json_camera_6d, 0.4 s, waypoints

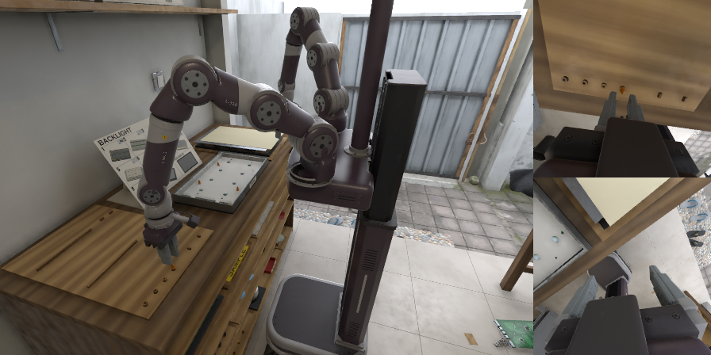R 91 -216 1352, 1 87 49, 68 -37 63, 94. L -268 219 777, 1 86 50, 31 -48 82, 22. Base. Camera 637, -1 -87 -50
{"right": {"position": [0.091, -0.216, 1.352], "rotation": [-0.729, -0.330, 0.600, 0.685, -0.366, 0.630], "gripper": 0.094}, "left": {"position": [-0.268, 0.219, 0.777], "rotation": [-0.950, -0.146, 0.276, 0.312, -0.483, 0.818], "gripper": 0.022}, "base": [0.000, 0.000, 0.000]}

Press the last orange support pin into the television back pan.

{"right": {"position": [0.091, -0.216, 1.352], "rotation": [-0.729, -0.330, 0.600, 0.685, -0.365, 0.631], "gripper": 0.094}, "left": {"position": [-0.268, 0.224, 0.778], "rotation": [-0.950, -0.146, 0.277, 0.313, -0.477, 0.821], "gripper": 0.022}, "base": [0.000, 0.000, 0.000]}
